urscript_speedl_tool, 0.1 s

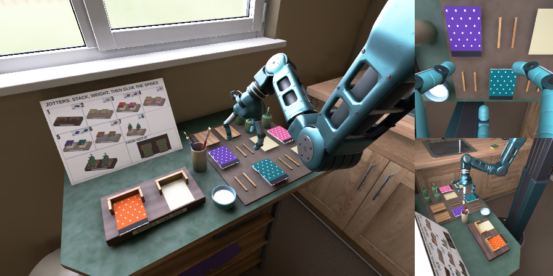R 122 412 570, -1 100 0, 100 1 -4, 94, tips 0 -56 152, 48 28 153, -47 27 152. Base. Camera 551, -1 59 81, 100 2 0

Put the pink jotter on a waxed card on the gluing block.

speedl(in_tool([0.153, 0.187, -0.021, -0.10, -0.04, -0.01]), a=5)
rq_move(92)
set_thumb([0.000, 0.000, 0.000])
set_index([0.000, 0.000, 0.000])
set_middle([0.000, 0.000, 0.000])
set_base([0.000, 0.000, 0.00])
